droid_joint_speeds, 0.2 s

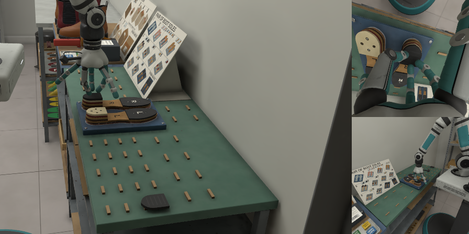R joints -24 14 136 0 31 -34, 391 148 90, 0 0 -100, 52 85 0, 24, tips 0 -20 147, 114 -37 127, 12 17 147, -11 17 147, -111 -36 129. Torso joints 718. Base. Camera 392 -1233 641, 19 89 -42, 98 -18 8

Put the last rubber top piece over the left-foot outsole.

[0.31, -0.15, 0.03, 0.00, 0.11, -0.31, 0.77, 0.000, -0.031, -0.005, 0.000, 0.000, 0.000, 0.024, 0.030, -0.006, -0.021, 0.024, -0.005, 0.000, 0.000, 0.000, 0.002, 0.000, 0.000, 0.00]
